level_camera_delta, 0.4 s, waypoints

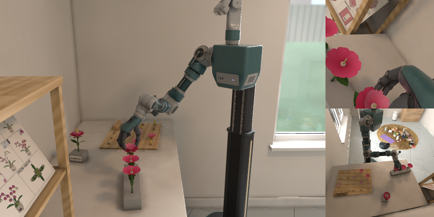R -153 554 1282, -1 100 0, -85 -1 -53, 47, tips 15 16 124, 24 78 125, 7 78 125, -10 43 56, -22 42 51. Base. Camera 727, 0 28 96, 100 0 0

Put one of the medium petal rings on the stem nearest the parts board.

R500502500499500499486t500504500i500498500m500498500r500500500l501500501 B500500500
